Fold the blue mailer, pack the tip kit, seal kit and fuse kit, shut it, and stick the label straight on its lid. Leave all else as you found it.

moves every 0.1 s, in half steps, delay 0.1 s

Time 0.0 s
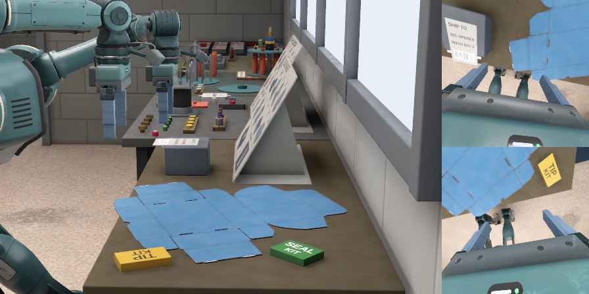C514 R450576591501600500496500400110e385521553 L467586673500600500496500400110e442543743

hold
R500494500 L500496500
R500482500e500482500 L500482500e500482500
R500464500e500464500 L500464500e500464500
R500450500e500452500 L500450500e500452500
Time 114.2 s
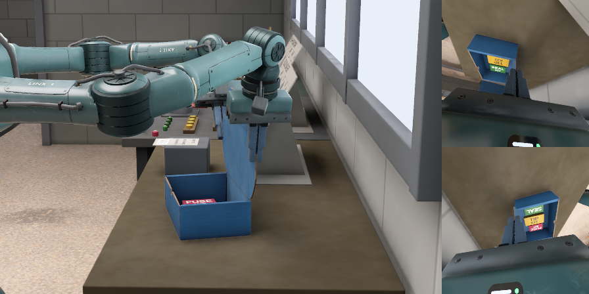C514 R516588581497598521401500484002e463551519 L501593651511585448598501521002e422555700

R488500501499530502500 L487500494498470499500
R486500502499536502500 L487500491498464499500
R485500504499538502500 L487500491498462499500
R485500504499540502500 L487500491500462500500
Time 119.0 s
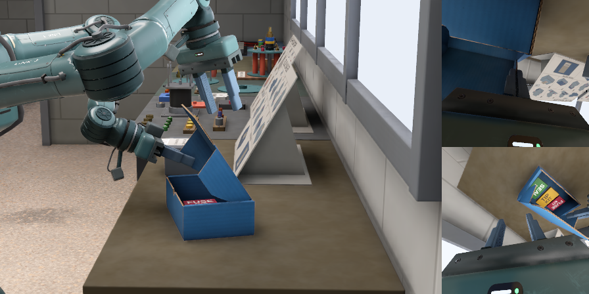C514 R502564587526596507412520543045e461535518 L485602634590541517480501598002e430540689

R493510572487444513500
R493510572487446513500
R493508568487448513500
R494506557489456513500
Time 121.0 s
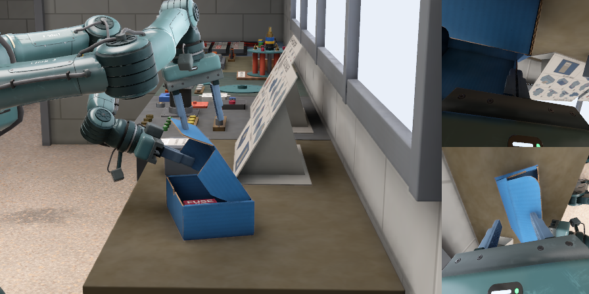C514 R491578607525597506406526478061e464540530 L485602635590540517481501598002e430540689

R513548502503500490500
R519544503501500494495
R522542504
R522536504500502500495 L497504496496502503500
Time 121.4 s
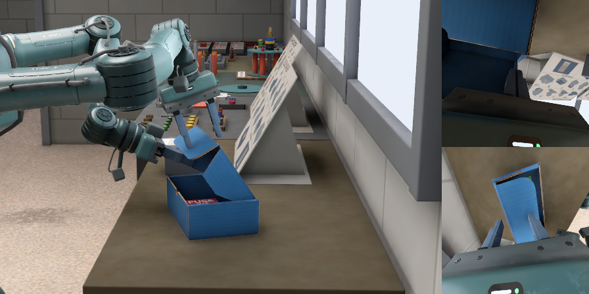C514 R493586607530595508408531478052e464543529 L485602635590540519480500598002e430540689

R521530504499502502500
R517522502499500502495
R513516502 L499502497
R511510501498500499495 L499502497496502504510
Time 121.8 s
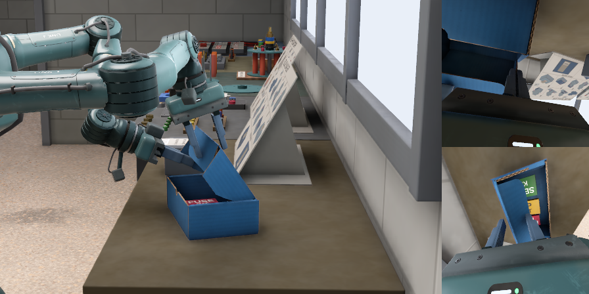C514 R496591608529595508407530479042e465546530 L485602635590540519479500598002e430540689

L499502497496502504505
R506506501500500500495 L501502498496502503510
L502500501
R500506500499500502495
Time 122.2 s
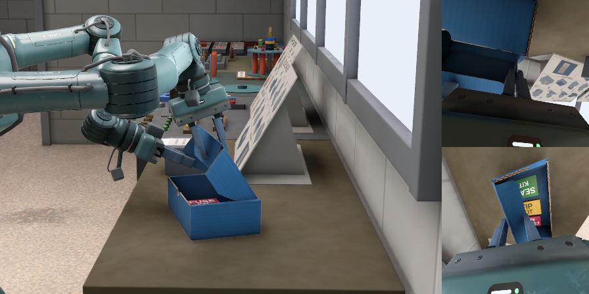C514 R497592608530595508407531478033e465546531 L485603635589542517480501598013e430540689

hold
R500506500499500502495 L500500500500500500511
hold
hold
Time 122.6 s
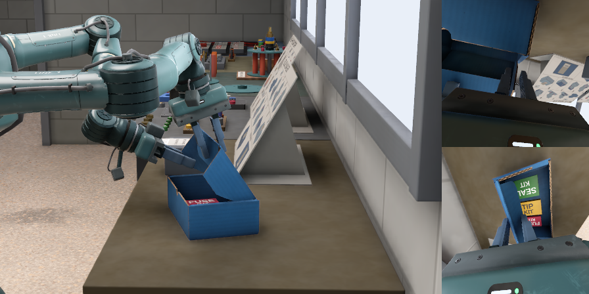C514 R497592608530595507407531478025e465546531 L485603635589542517480501598024e429540690

L500500500
L498500499500500500504
L490496497499500502500
L479490496498500504500
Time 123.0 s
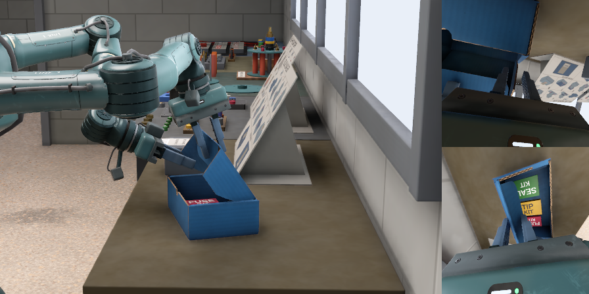C514 R497592608530595507407531478025e465546531 L484602635589542517480501598030e429540690

L464484496499500506500
L453480497497500510500
L449480508497500514500e480472522
L454482520496500518500
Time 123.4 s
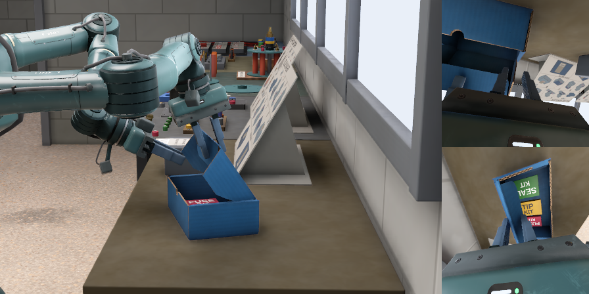C514 R497592608530595507407531478025e465546531 L476599634586547516480502598030e427536693

L467486526496500516500
L479492525496498513500
L490496515
hold
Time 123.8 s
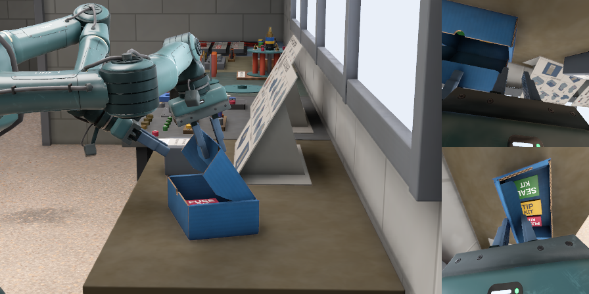C514 R497592608530595507407531478025e465546531 L469596639581557515480502598030e421533699

L500500500
hold
R500506500500502500500 L501502503501500503500
R497510501502502496500 L502500514498498508500
R494514499502500492500 L502496532495494515500
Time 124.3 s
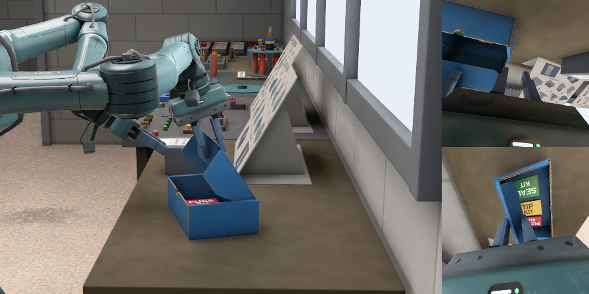C514 R497592608531595507408532479024e465546530 L469596640580558516480501598030e420532700

R488522496504500484500 L504492560489492526500e436478553
R487530496504502478500 L507488581482490531500e410478569
R485536495507502472500 L506482597474488530500e388490578
R485538495508500470500 L507478602467488526500e382508571
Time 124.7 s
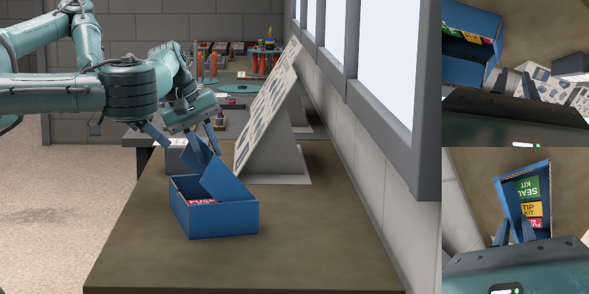C514 R495594608542590510412543480025e465547527 L470595651569571515474504596030e409529709

R487538494508500470500 L507476602463490522500e387522558
R489538495508500470500 L507478602462492519500e397528545
R491536496508502475500 L500486603458496517500e407538534
R492530498505500480507 L491494598455500514500e413542526
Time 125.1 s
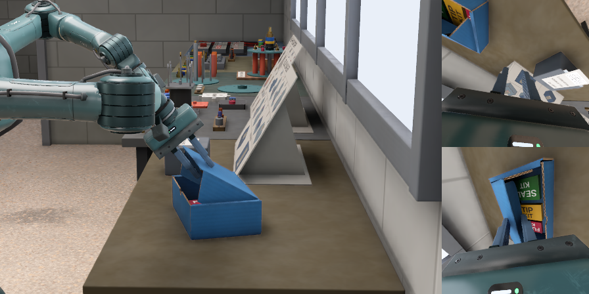C514 R492602607563576516426565483025e464553523 L472590675554584497464526590030e380535723

R490522497500500496500 L479506597454506508500
R488514496496498512519 L470512597451512505500
R486506497494498526500 L465516599447514503500
R484502496490498533516 L465514597445514502500
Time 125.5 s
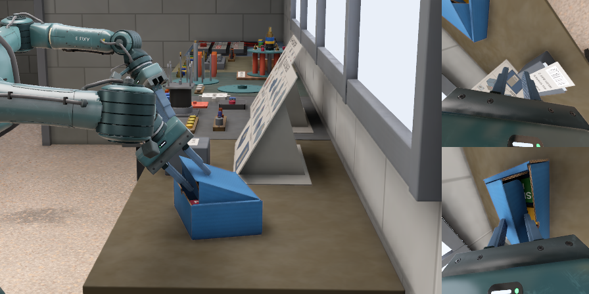C514 R489605606563576517426565482045e464554523 L467591696547581465466553577030e365545726

R479504496489496535500 L465514592448512501500
R481506497490496533516 L469508585453512501500
R482516496493498532500 L476504566464510500500
R486524497492500530500 L487502545476506499500
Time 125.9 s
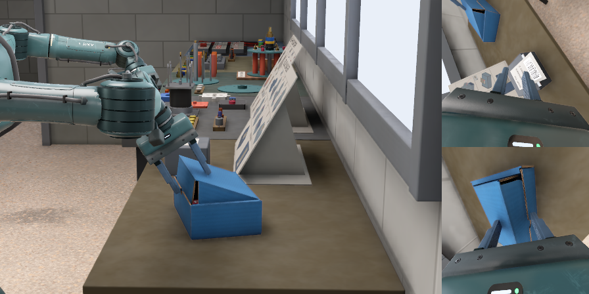C514 R485606606543590512413544477070e464553524 L460593714541563434471578556030e367547726

R488534496494500526500e501506507 L494502521
R490536497494500521500e501508507 L498502508496502500500
R493530496495500515500
R495522497496500512500
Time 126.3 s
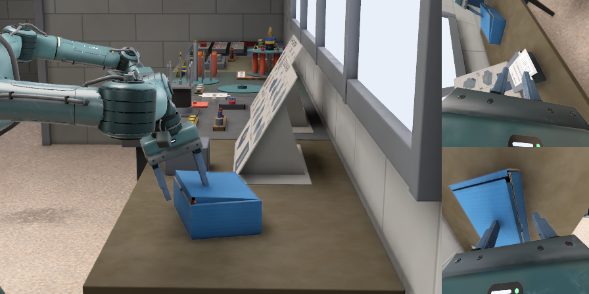C514 R483612605527596507407528475070e464554526 L458593719540557428473582550030e370548726

hold
R498506499
hold
L500500500
R500504500499500502497
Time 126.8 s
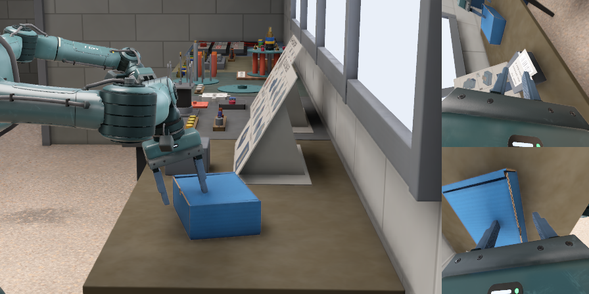C514 R483613605524597507406525475070e464555526 L458593719540557428473582550030e370548726

R502494501500504504500 L499506502495500497500
R508478502499508506497 L497516505486498493500
R516456504501514507500 L492528512476498486500
R521440504500520509497 L488536516465498480500
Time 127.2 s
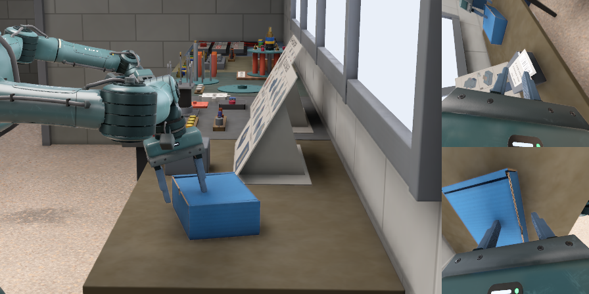C514 R484611605521598505405522479065e464553527 L458595719542550424475586544030e371550726

R522446500500526509500 L488542519460498478500
R523460498503532508497 L490544520457498474500
R520478496504536506500 L496540507461498474500
R519490494502538505497 L504534491466498479497
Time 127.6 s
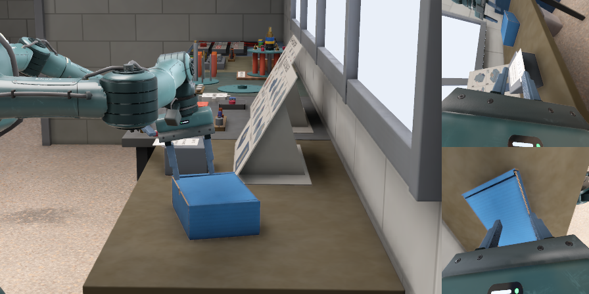C514 R488601605516599503401516499059e465549529 L456604723549518415491598516030e381561724

R517494493501538503500 L513526473476500486500
R518494491501538503497 L520516465486500493497e521518490
R518494491503540504500 L519506467493500496500
R517496493503538504497 L513502478498500499497
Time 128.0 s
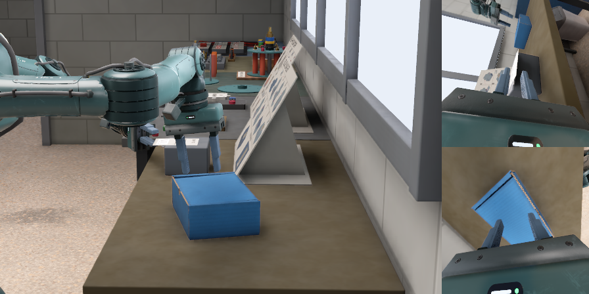C514 R492599603514599500404513526053e465549530 L458609717550500413500600500024e386567721

R515496492503538504500 L508500488
R515494492501538503497 L502500496500500500497
R518494491501538503500
R517496493503538504497 L500502500500500500497
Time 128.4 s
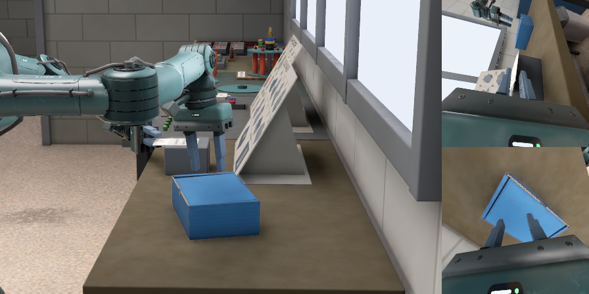C514 R495598602511599498415511552047e465548531 L460609715550499413500600499018e385567721

R517496493503538504500
R515496492503538504497 L500500500500500500497
R517494493501538503500
R517494493502538501497 L500500500500500500497
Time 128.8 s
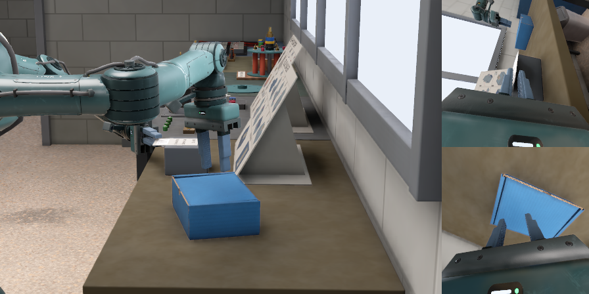C514 R498597600509600498430508571041e465549532 L460609715550499413500600499012e386567721

R516494495504538502500
R517494493503538504497 L500500500502500501497
R517496493503538504500
R517496493503538504497
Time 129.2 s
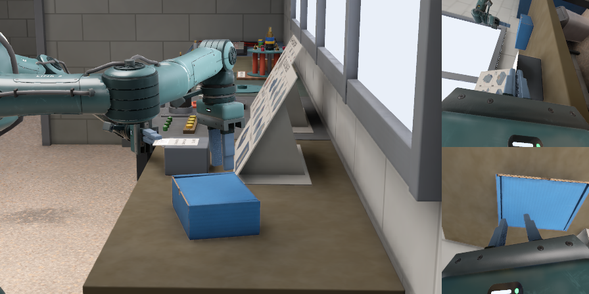C514 R502596599506600498453505588035e465548533 L460609715550500413500600500000e385567721

R517496493503538504500
R516494495501538503497
R516494495501538503500
R516494495503538504497
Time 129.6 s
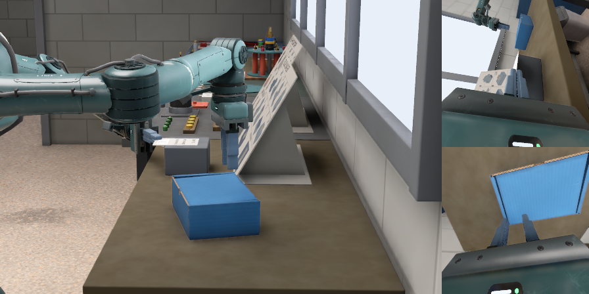C514 R506595597503600498482502598029e465548534 L460609715550500413500600500000e385567721

R517496493503536504500
R514496494503534504497
R511496496501526503500
R508496497500516500497
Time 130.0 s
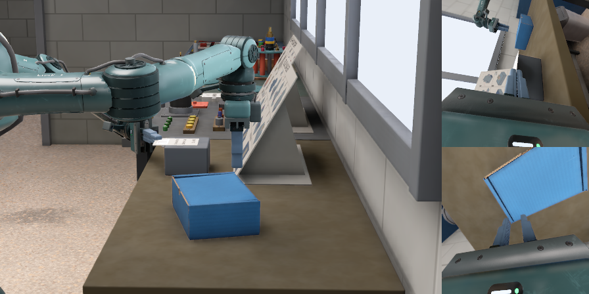C514 R509594596500600500508500600023e465548535 L460609715550500413500600500000e385567721

R504498500500508500500
R501500498500502500497
hold
R500502500500500500497
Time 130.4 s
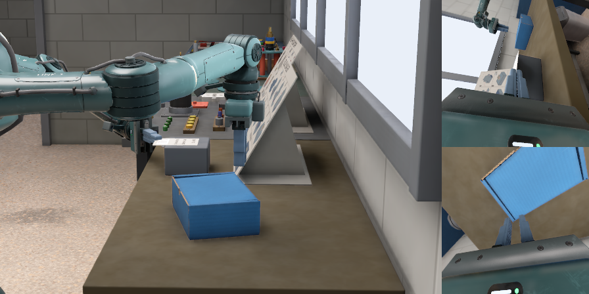C514 R509593596500600500513500599017e465548535 L460609715550500413500600500000e385567721

hold
R500500500500500500497
hold
R500500500500500500497
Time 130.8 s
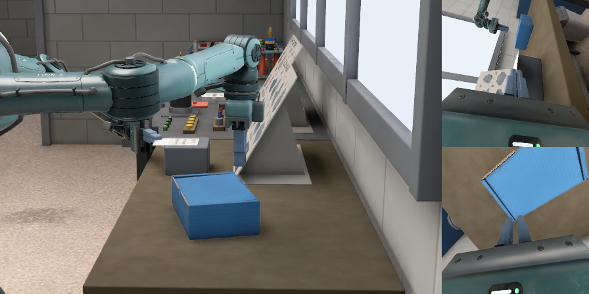C514 R509593596500600500513500599011e465548535 L460609715550500413500600500000e385567721

hold
R502500501500500500497
hold
L500500500
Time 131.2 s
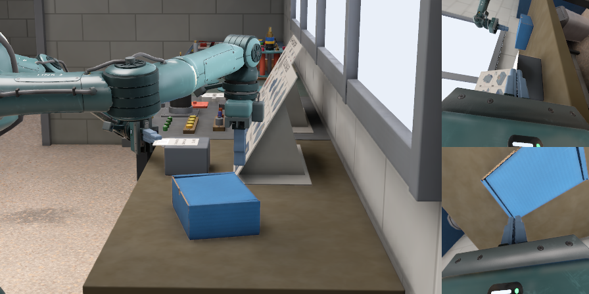C514 R510593596500600500513500599000e465548535 L460609715550500413500600500000e385567721

L497496501
L496482500
L493462501
L491442500498500499500
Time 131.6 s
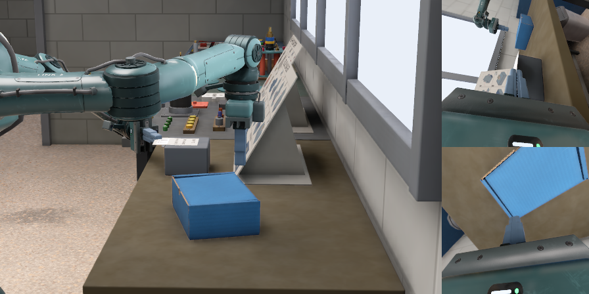C514 R510593596500600500513500599000e465548535 L459607715550500413500600500000e382564723

L491424496498498499500
L495424482
L501436462500496500500
L509458437500494500500
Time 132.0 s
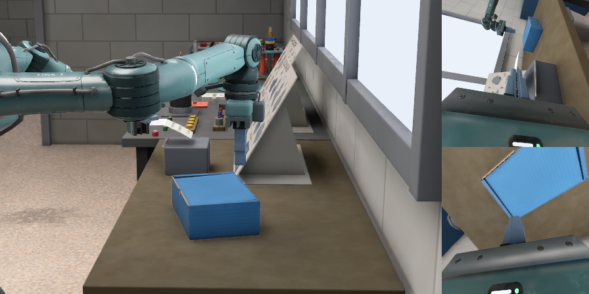C514 R510593596500600500513500599000e465548535 L458592713551500414500600500000e371556726

L516480414498490499500
L521494399498490499500
L521502394499490502500
L521502394500490500500
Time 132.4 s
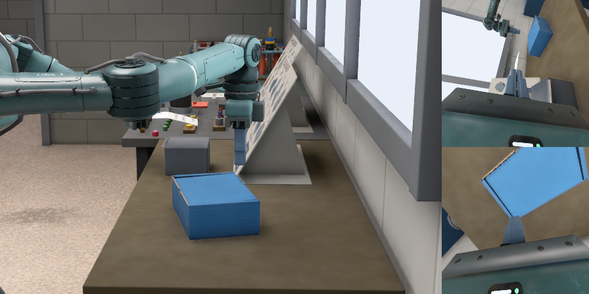C514 R510593596500600500513500599000e465548535 L461588697556499417500600499000e365554726

L522502393500490500500
L523502395500490500500e513498502
L523502395502490501500
L522502393502488501500
